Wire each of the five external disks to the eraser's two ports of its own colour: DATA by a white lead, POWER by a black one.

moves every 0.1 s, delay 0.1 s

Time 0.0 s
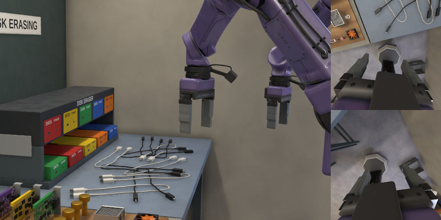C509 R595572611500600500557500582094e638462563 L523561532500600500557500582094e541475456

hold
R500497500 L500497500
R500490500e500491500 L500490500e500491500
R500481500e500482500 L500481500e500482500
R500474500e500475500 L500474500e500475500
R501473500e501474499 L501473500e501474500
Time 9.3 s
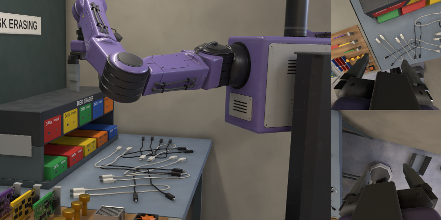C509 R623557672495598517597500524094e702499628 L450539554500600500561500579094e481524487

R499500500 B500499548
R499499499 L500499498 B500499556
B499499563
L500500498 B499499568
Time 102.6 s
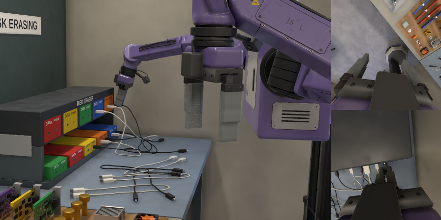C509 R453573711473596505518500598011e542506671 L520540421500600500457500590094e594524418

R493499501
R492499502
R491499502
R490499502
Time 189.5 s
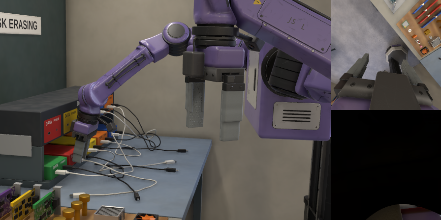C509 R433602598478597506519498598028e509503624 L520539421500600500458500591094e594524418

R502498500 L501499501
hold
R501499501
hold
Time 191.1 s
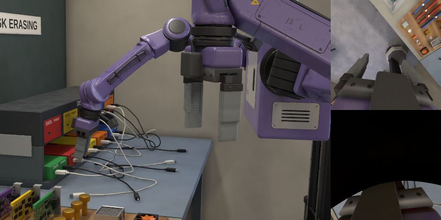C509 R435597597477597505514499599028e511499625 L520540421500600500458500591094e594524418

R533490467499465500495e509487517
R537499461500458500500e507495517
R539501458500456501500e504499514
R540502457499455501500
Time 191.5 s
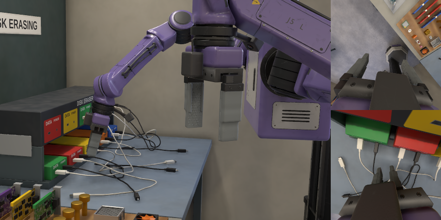C509 R447594585476597494472499596023e514493630 L520539421500600500458500591094e594524418

R540501456499455500500 L500500500
R540501457499455500500
R540502457499455500500e497514505
R540502457498454500500e495518503
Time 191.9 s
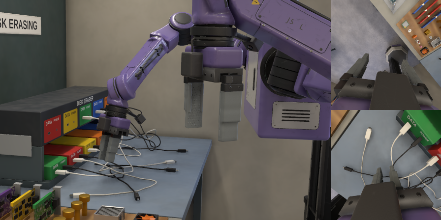C509 R461594569482597482425499566023e515494633 L520540421500600500458500591094e594524418

R540502457498455500500e494519500
R538501459499456500500e492520493
R537502461499458500500
R532502465499463500500
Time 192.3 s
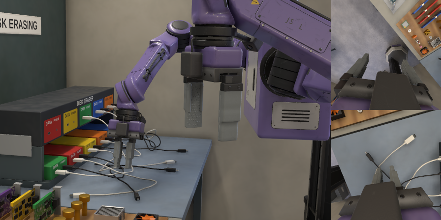C509 R475595553495596474401499516023e513500633 L520539421500600500458500591094e594524418

R527503471499470499500
R519506480499479499500
R512508488499486499500
R506508494
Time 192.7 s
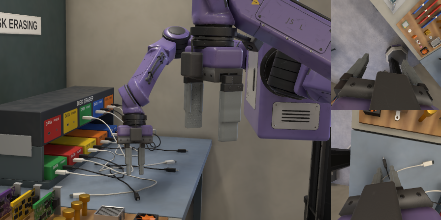C509 R483596543505596473402500481023e510506628 L520540420500600500458500591094e594524418

R502505498
R501503500
hold
hold
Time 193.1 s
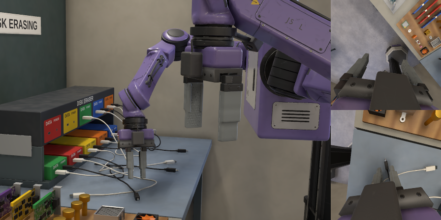C509 R484598542506596473403500477023e509508627 L520540421500600500458500591094e594524418

hold
R499505500
R499511499
R500521498501501501500e497514495
R500527498e497516494
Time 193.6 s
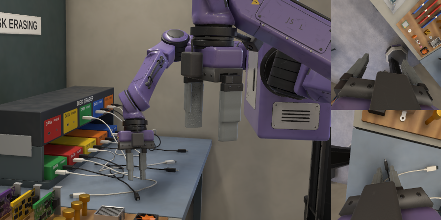C509 R484600542506596473403500477023e509509626 L520539421500600500458500591094e594524418

R500527499
R500521500
R500513500
hold
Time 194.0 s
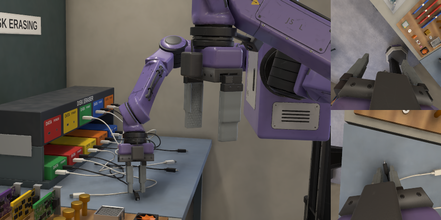C509 R484609542505596474402500478023e508514624 L520540421500600500458500591094e594524418

R500502500
R500500500500500500477
hold
hold
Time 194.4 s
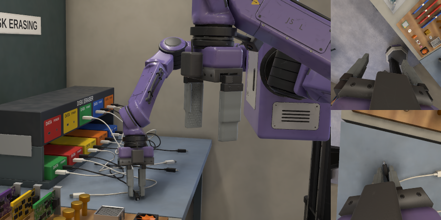C509 R484610541505596473402499478011e508515623 L520540421500600500458500591094e594524418

hold
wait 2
R500493500
R500485500
R500470500
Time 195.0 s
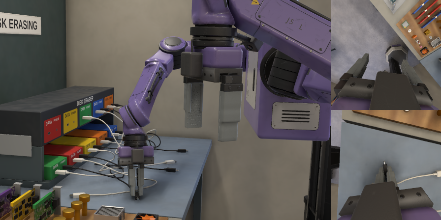C509 R484609541505596473402499478011e508514623 L520540421500600500458500591094e594524418

R500458501
R500447500e507472513
R499444503500502499500
R495448516500509499500
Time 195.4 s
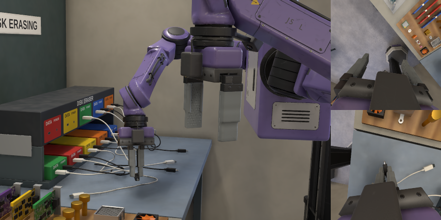C509 R484594542505596473402499478011e509506626 L520540421500600500458500591094e594524418

R488456533500518499500
R483467550500527500500e523474541
R479477561500534499500e527479545
R477483568500538499500e530482544
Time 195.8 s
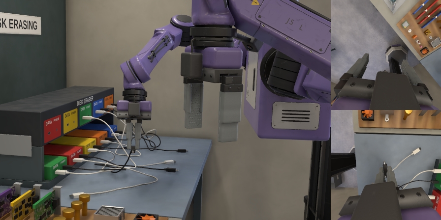C509 R480579554499596472400499502011e516496636 L520540420500600500458500591094e594524418

R475485569500539499500e532483540
R475487569501539500500e531486535
R475491570501539500500
R475495571501540499500
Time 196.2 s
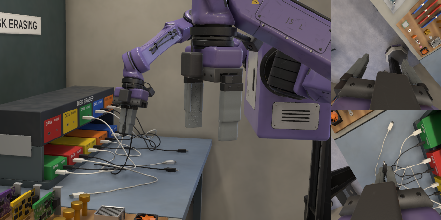C509 R472573578487596475412500547011e527490651 L520539421500600500458500591094e594524418

R475497571501540499500
R475499571501540500500e521496517
R475500571501540500500e518499515
R475501571501540500500e514500512
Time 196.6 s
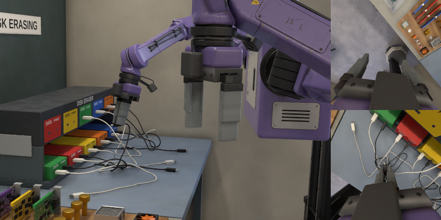C509 R464572603478596484445501583011e537487659 L520540421500600500458500591094e594524418

R475501571501540500500
R475501570501539500500
R476501566501537500500
R475501556501531500500e495502497
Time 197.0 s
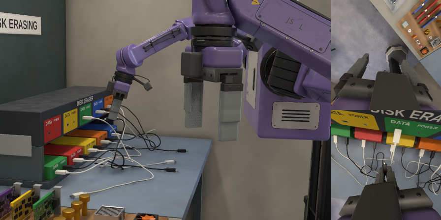C509 R456572628473596497490501600011e541487662 L520539421500600500458500591094e594524418

R473502545501524500500
R474503529500515500500
R476503517
R483502507
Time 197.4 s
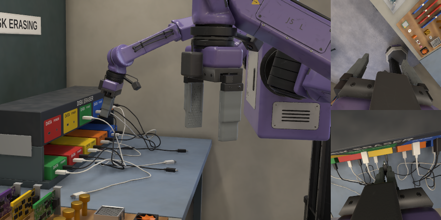C509 R447573643474596504518501598011e538488660 L520539421500600500458500591094e594524418

hold
R497499500
hold
R500500500
